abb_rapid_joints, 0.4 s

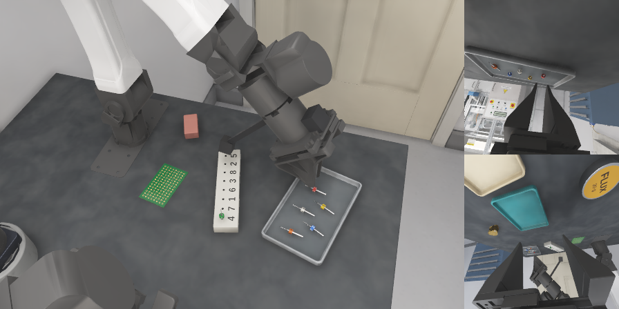R joints 45 -8 124 34 72 -32, 266 -54 85, 12 55 -83, -99 16 -4, 75. L joints 4 -6 138 6 87 -4, 407 270 39, 67 -10 -74, 16 99 1, 18. Camera 445 -138 579, -25 59 -77, 94 33 -5
T_ROB_R: MoveAbsJ [44.8,-8.1,123.7,34.5,72.4,-32.2], vmax, fine, tool0;
T_ROB_R: g_MoveTo 75.0;
T_ROB_L: MoveAbsJ [4.0,-5.7,137.5,6.0,87.0,-4.1], vmax, fine, tool0;
T_ROB_L: g_MoveTo 17.6;

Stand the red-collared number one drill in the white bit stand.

T_ROB_L: MoveAbsJ [3.9,-4.9,137.7,4.6,86.9,-3.9], vmax, fine, tool0;
